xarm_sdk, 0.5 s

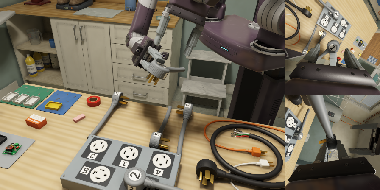R 474 183 270, 4 100 2, -53 1 85, 30. L 443 225 342, 40 10 -91, 90 -26 36, 78. Camera 716 772 578, -27 -80 -54, -95 32 0
right.set_servo_cartesian([473.8, 182.6, 270.1, 88.9, 31.9, 176.9])
right.set_gripper_position(274)
left.set_servo_cartesian([443.1, 224.7, 341.6, 158.5, -11.0, 78.2])
left.set_gripper_position(706)

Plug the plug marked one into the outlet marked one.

right.set_servo_cartesian([463.6, 186.0, 290.6, 80.9, 24.9, 173.0])
right.set_gripper_position(0)
left.set_servo_cartesian([440.0, 207.7, 355.2, 157.9, -14.8, 71.3])
